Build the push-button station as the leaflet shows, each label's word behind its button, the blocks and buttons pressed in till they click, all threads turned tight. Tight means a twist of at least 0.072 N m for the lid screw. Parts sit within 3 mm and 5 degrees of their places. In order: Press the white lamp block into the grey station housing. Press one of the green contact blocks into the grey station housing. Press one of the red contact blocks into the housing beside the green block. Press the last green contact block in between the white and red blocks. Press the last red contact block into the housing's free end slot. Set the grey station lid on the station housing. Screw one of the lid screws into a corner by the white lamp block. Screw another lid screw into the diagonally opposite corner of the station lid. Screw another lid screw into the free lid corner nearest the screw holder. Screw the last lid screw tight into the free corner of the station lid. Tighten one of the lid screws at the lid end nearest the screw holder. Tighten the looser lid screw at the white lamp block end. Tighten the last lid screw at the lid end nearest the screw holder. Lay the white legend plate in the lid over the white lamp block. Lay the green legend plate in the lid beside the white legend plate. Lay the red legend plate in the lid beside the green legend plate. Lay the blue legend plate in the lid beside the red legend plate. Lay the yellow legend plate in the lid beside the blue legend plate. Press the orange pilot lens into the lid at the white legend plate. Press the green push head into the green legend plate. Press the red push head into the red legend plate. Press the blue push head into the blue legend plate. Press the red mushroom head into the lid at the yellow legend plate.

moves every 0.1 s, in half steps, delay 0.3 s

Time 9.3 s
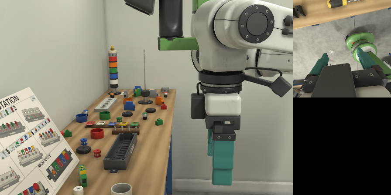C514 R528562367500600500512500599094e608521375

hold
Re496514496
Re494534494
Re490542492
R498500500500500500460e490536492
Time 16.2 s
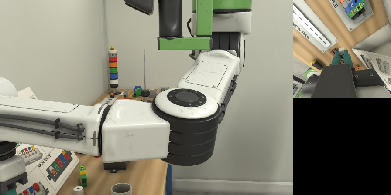C514 R434591382499600500421500562015e513539357

R538498611502538500500e478508510
R536498613502540500500e468508515
R536500611502540498500e460508519
R538500609500538498500e453508525
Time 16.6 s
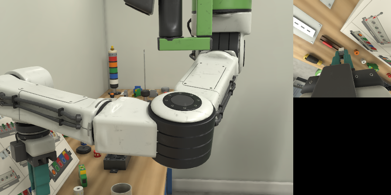C514 R442590405499600500442500581015e510541359

R538500609500538500500e447506529
R536502611500538500500e437498535
R536502609502536500500e431474537
R536504609502534500500e427478546
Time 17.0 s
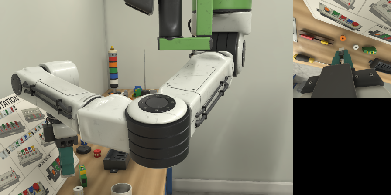C514 R452590432500600500471500596015e500542364

R538506609502530500500e425496558
R538508611500528500500
R536508609500526500500
R536512607500524500500
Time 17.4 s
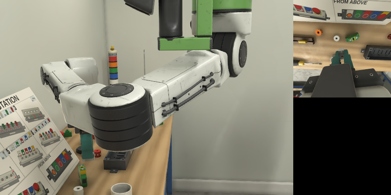C514 R459591453500600500493500600015e484539375

R534516597500518500500e438514587
R530520587502510500500e452514581
R523524570502504498500
R517528552
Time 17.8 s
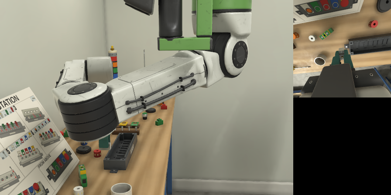C514 R468594478500600500511500599015e468542394

R511526530
R506522514
R502512504
R500504502
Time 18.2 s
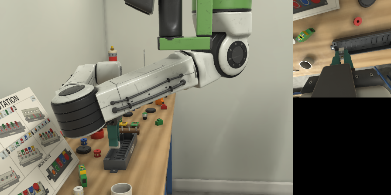C514 R471599488501600500512500599015e463546406

hold
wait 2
R502516500
R504536498500500502500
R504542498
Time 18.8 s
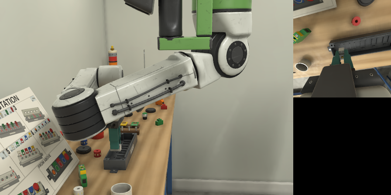C514 R471601489500600500512500599015e463548406

R504536500
R502528500
R500518500e500502500
R500510500
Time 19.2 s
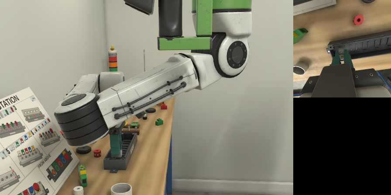C514 R472608488500600500512500599015e465552406

R500506500
hold
hold
R500510500
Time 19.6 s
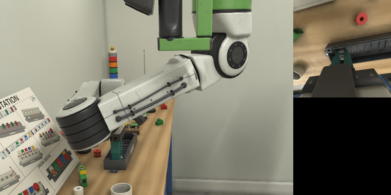C514 R472612488500600500512500599015e465553406

R500518500
R500524500
R500530500
R500530500
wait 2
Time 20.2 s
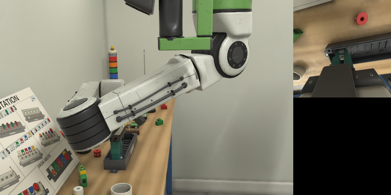C514 R472612488500600500512500599015e466553406

R500520500
R502508500
R502502500
R500496500
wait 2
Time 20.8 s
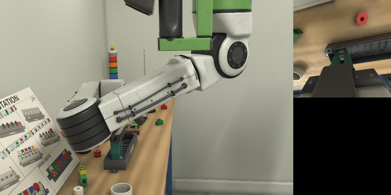C514 R472612488500600500512500599015e466553406

hold
R502496500500500500511
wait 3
R500498500
hold
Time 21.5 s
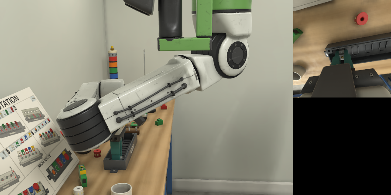C514 R472612488500600500512500599018e466553406

hold
hold
R500480500
R500458502500498500503
R504442514500496500500e482472518
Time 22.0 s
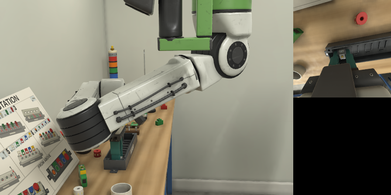C514 R472612488500600500512500599026e466553406

R513436532500492500500e473470541
R523444562500484500500e466480575
R534458587500480500500e464492605
R538470603500476500500e463470623
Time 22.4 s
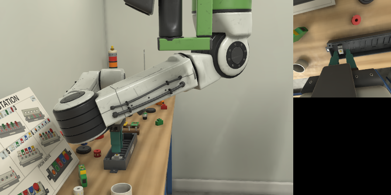C514 R473600492500600500509500600029e462548410

R540480607500472500500e469462627
R540488607500470500500e483478624
R540492607500468500500
R540492607500466500500
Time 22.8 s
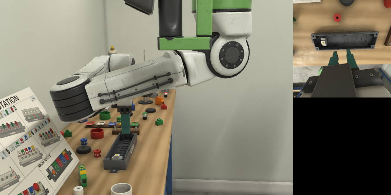C514 R483593515500600500488500599029e454542435

R542496609502466500500
R542498609502468500500e522498612
R540500607502468500500e530492611
R540500607500468502500e538494609
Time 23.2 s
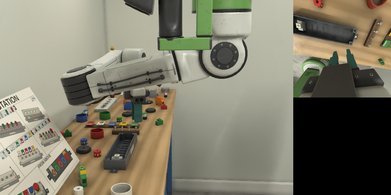C514 R492592539500600499464501593029e456543462

R540502609500470502500e546494607
R538504609502474500500e550494597
R538506605502476500500e556496591
R536510597502480502500e558494583
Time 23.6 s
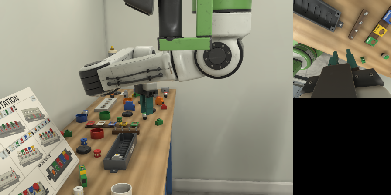C514 R500592560500600499445501584029e465541486

R532512587502486502500e558492575
R524514574502492500500e549496555
R517518558e541500541
R511520536
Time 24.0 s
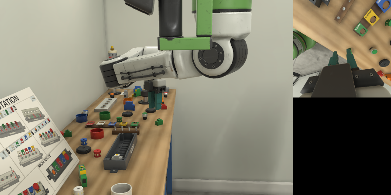C514 R508594581500600499433501574029e477539505

R504518520
R500512508
hold
hold
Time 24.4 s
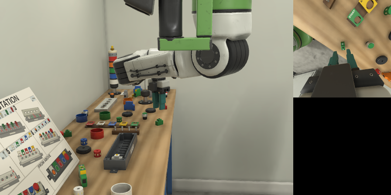C514 R511598590500600499432501574029e485540512

hold
hold
R500524500500504500500
R500548500500508500500
R500556500500510500500
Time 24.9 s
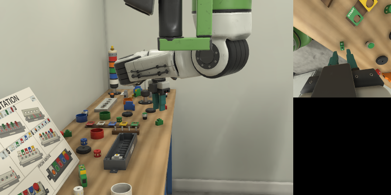C514 R511599590500600500433500574029e485540512

R500550498502508500500
R500538500502506502500
R498526500
R500516500500500500500
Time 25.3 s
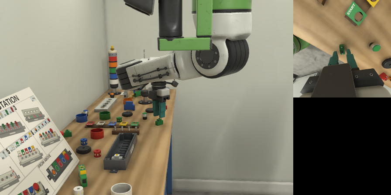C514 R511610590500600500437500578029e486546511

R500510500
R500504500
hold
R500500498500500500471
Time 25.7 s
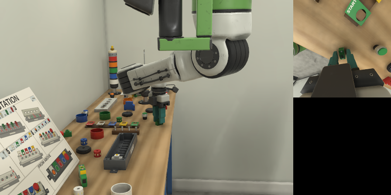C514 R511614590500600500438500578029e487548511

hold
hold
hold
hold
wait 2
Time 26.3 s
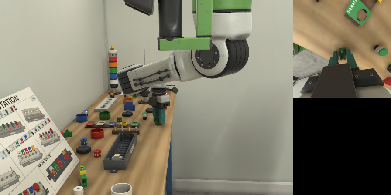C514 R511614590500600500438500578021e487549511

hold
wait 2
R500480500e496484504
R500458500e490470502
R500436500500502500500
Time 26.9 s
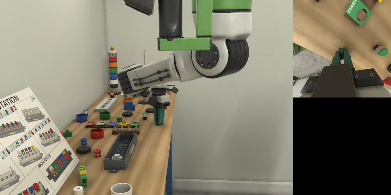C514 R511614590500600500438500578015e487549511

R496426492500504500500
R483424466500512500500
R469434437500522500500
R458452415498528500500e432486427
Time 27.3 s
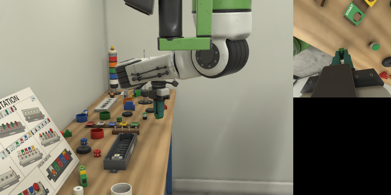C514 R511602589500600500439499579015e484542511

R452470403498532498500e432492415
R450484399498536498500e436498407
R450492399498540500500e444502405
R450496397498540500500e450504399
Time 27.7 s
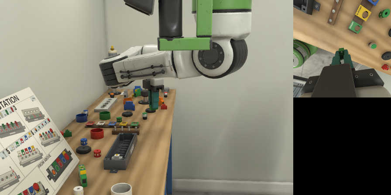C514 R502591572500600501456499590015e470538496

R448498397498540500500e456504393
R448504397498538500500e464504393
R450510399498536500500e472506393
R452516399500532500500e480508388
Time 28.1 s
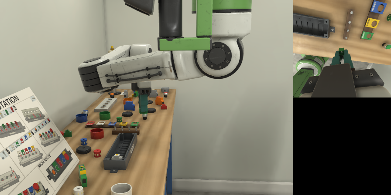C514 R491589551500600501484499599015e459539475

R454526403500526500500e488512388
R460540421498518498500e498522410
R471554443498510498500e505526434
R483558468
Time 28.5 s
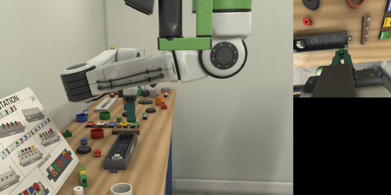C514 R480593529499600501508499600015e454541450

R496554490
R500544500
R500528500
R500514500
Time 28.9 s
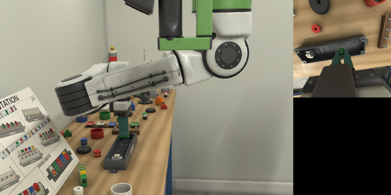C514 R476606521500600500512500599015e455547441

hold
hold
hold
hold
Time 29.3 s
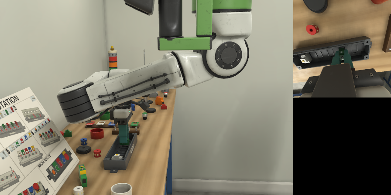C514 R476609521500600500512500599015e456550441

R500506500
R500514500
R500514500
R500510500
R500506500
R500504500
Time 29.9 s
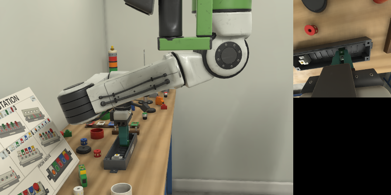C514 R476611521500600500512500599015e457551441

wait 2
R502510500
R502516500
R502524500
R500530500e502508500
R500530500500500500500
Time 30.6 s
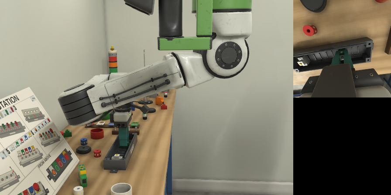C514 R476612521500600500512500599015e457551441

hold
hold
R502518500
R502508500
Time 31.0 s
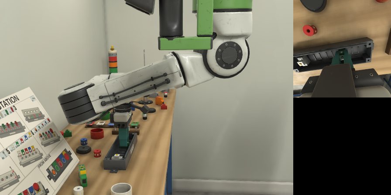C514 R476612521500600500512500599015e456551441

R502502500
R502496500
hold
hold
hold
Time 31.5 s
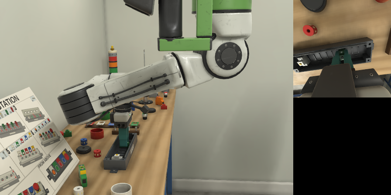C514 R476612521500600500512500599015e456551441

R502494500500500500511
hold
hold
hold
R500496500
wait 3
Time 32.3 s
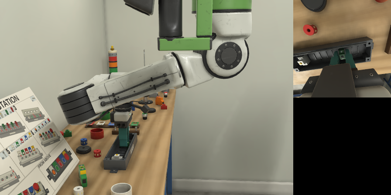C514 R476612521500600500512500599026e456550441

R500478500
R500454500
R500432500
R500416500e486450502
R500404500
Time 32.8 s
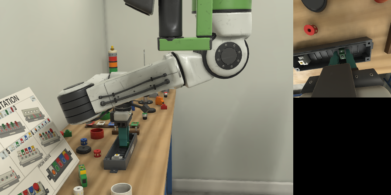C514 R476607521500600500512500599026e456548441

R500402500
R502416500
R500432500e494458508
R500450500e494456502
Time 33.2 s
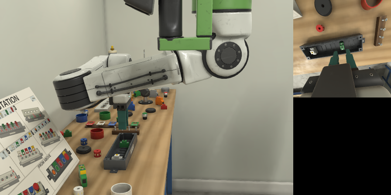C514 R476587521500600500512500599026e453538442

R500466500e496464500
R500484500e498482498
hold
R502500500
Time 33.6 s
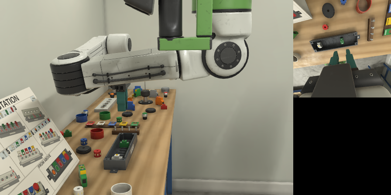C514 R476576521500600500512500599026e452529443

hold
R500498500
R500492500e500494500
R500482500e500482500
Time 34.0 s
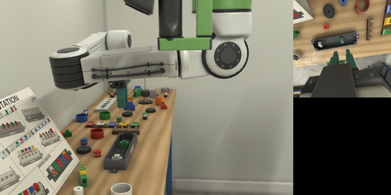C514 R476575521500600500512500599026e452528443

R500470500e500470500
R500460500e500462500
R500448500e500454500
R500446500e500452502
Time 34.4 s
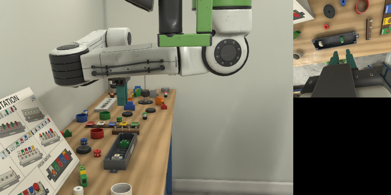C514 R476571521500600500512500599026e452524443

R500454500e500456500
R500456500e500456500
R502458500e500456500
R502458500e500456500
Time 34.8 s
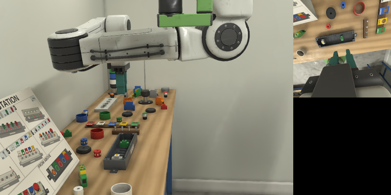C514 R476559521500600500512500599026e452514443

R500458500e500458500
R500458500e500460500
R500460500e500462500
R500460500e500460500
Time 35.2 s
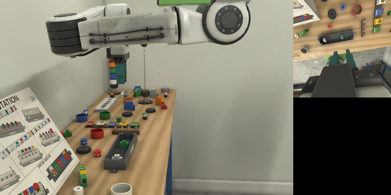C514 R476550521500600500512500599026e452505443

R500460500e500460500
R500462500e500462500
R500466500e500464500
R500468500e500466500
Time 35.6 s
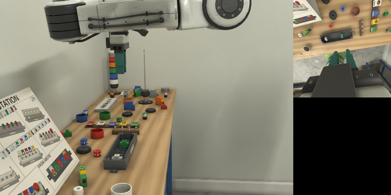C514 R476542521500600500512500599026e452496443

R500476500e502472498
R502488500e500484496
hold
hold
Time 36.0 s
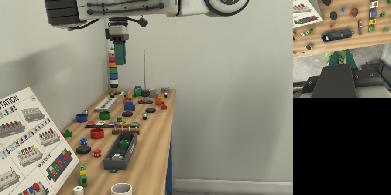C514 R476535521500600500512500599026e452489443

hold
hold
R500498500
B500498500
B500494500
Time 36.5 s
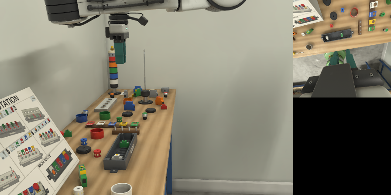C514 R476535521500600500512500599026e452488443

B500488500
B500483500
B499479500
B499474500
B499469501
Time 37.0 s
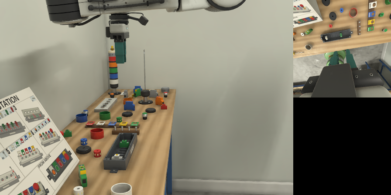C514 R476535525500600500512500599026e453488448

B500464501
B500460500
B499456500
B499453501
